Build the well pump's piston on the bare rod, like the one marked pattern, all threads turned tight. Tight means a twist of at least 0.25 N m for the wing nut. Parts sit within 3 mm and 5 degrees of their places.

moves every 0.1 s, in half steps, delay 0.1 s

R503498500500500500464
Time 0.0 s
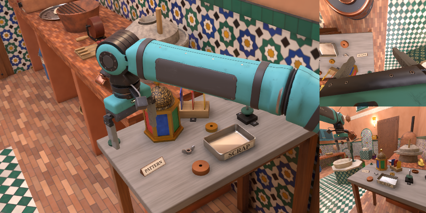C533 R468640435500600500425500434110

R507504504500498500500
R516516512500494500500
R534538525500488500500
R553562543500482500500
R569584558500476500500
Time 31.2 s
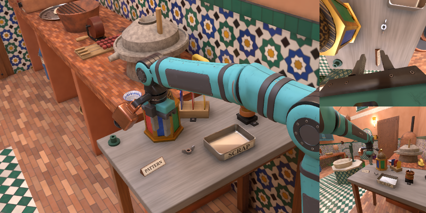C533 R477682492500600500574500432042

R359500559
R365500572
R375512580
R386534580
R408552568
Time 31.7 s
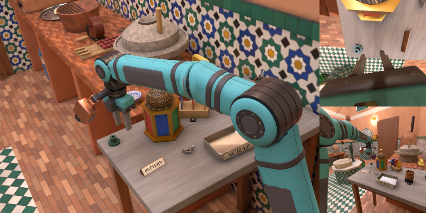C533 R444683507500600500574500432042

R436560548
R465548527
R487530512
R498514504
R501508501
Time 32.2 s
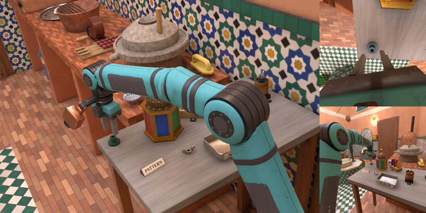C533 R433694516500600500574500432042

R501506501500500500500
hold
R501500499
hold
R501498499
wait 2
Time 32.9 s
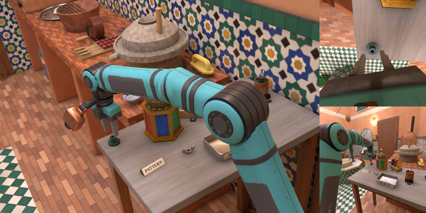C533 R433696516500600500574500432042

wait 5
R503498500
hold
hold
hold
R503512500
R503526500
R503534500
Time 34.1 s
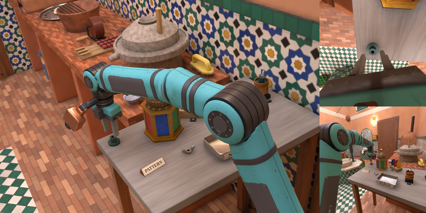C533 R433696517500600500574500432042

R503530500
R503520500
R501510499500500500460
R501502499500500500460
R501498499500500500463
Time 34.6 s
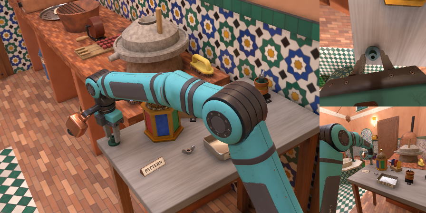C533 R433703517500600500574500432037

hold
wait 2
R501494499
R501484499
R501468499
R501440499500502500500
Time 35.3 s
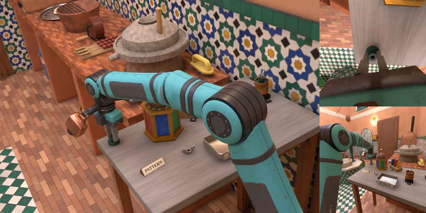C533 R433702517500600500574500432024

R504414496500506500500
R517392489500510500500
R536386480501514501500
R570394462501516501500
R601410447500518500500
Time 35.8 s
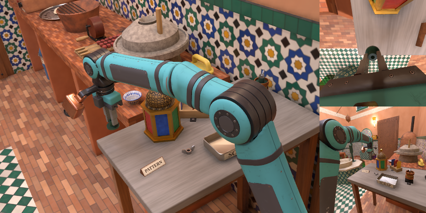C533 R437681514500600500568500427024

R627438437500518500500
R639466440500518500500
R645486450498518499500
R650494463498518499500
R654498484500518497500
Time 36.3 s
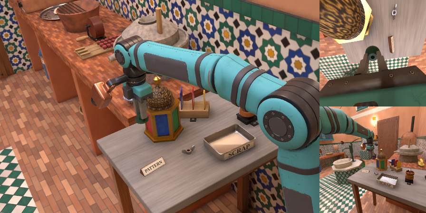C533 R468670501499600500557500418024

R656498503501518498500
R653498526501518498500
R651498543500516500500
R645498560501514498500
R643498567501512498500
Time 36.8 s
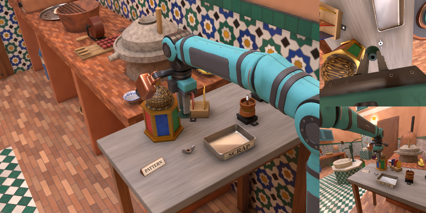C533 R504670505499600500545500410024

R640498573501508498500
R639498576501504498500
R639498578501502498500
R637498576
R631498571
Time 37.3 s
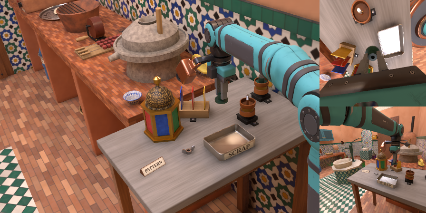C533 R537670523499600500540500408024

R618500561
R588502544
R557504529
R527504513
R509506504
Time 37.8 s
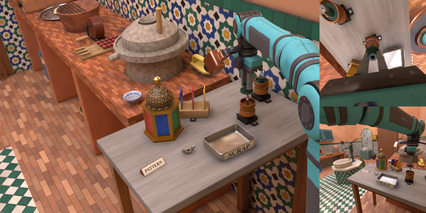C533 R559671534499600500540500408024

R502506501
R500506500
R501504498
hold
R499498497
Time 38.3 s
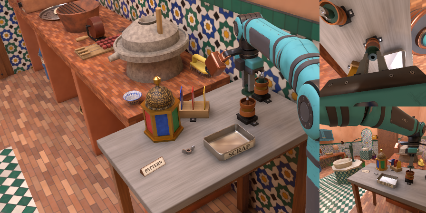C533 R560673535500600500540500408024

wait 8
R500496496
hold
hold
R499496497
hold
hold
R501504494509500504500
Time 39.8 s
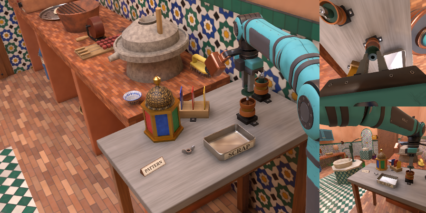C533 R559673535500600500540500408024

R503510493517500507500
R504508491517500507500
R502504494511500505500
R498504499
R497502501
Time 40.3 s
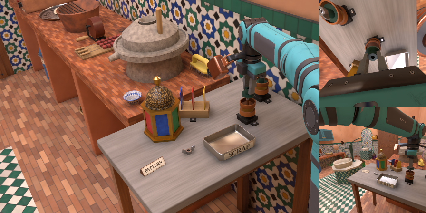C533 R560675534496600509540510409024

R497500503
R497500503
R498498499494500498500
R500500496491500496500
hold
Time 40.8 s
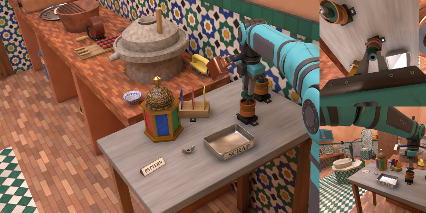C533 R559676535496600508540509409024

R502498496
hold
hold
hold
R500504496496500498500
R500512496494500498500
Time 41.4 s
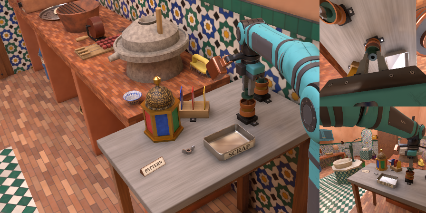C533 R559677534497600505540506408024

R500522496494500498500
R501528494
R500532496496500498500
R499532497494500498500
R499526497
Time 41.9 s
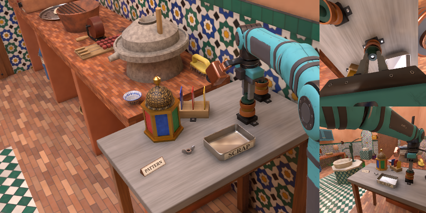C533 R559682535499600502540503408024

R499516497
R499506497
hold
hold
R501502498500500500513
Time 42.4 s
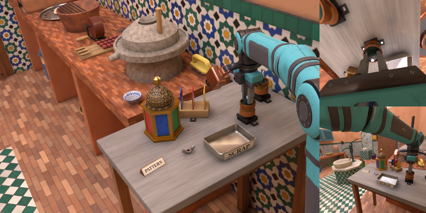C533 R559686535500600500540500408024

hold
hold
R499496497
R492486492
R481470483
R460462467
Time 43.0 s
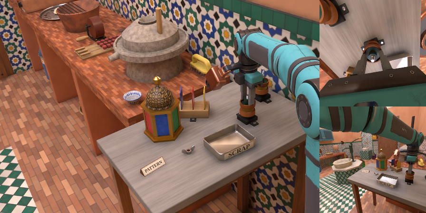C533 R559686534500600500540500408037

R431468448
R407480432
R392490423
R385496418
R384498417
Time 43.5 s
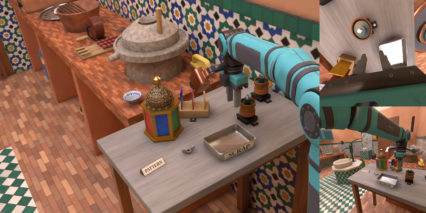C533 R542681523500600500540500408037

R384502415499500502504
R384508415
R387526418
R392552422
R412566436
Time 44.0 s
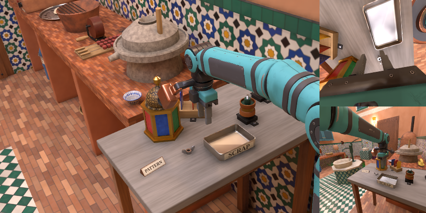C533 R515683503500600500540500408041

R437562455
R466544474
R485526489
R496512494
R501506498500500500500
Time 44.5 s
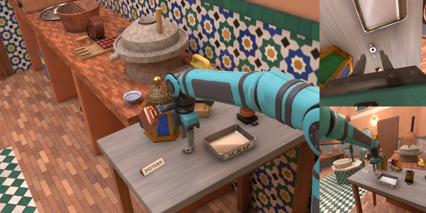C533 R501695494500600500540500408041

R501504498
R501504498
hold
hold
hold
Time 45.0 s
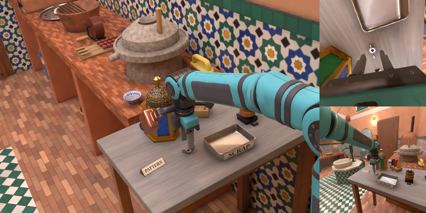C533 R501697493500600500540500408041

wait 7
R502498501
hold
hold
hold
R501516498
R501536498
R501546498
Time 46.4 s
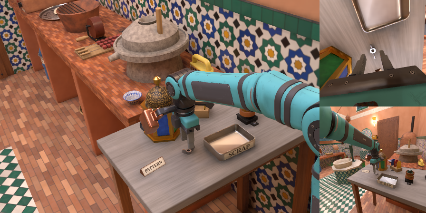C533 R501698494500600500540500408041

R503542499
R503526499
R501514498500500500460
hold
hold
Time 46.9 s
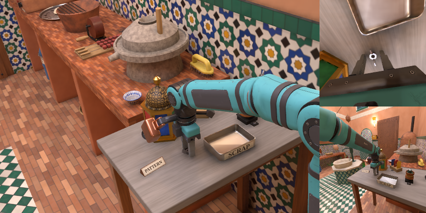C533 R501706494500600500540500408035

hold
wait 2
R501496498
R501486498
R503472499
R509448504
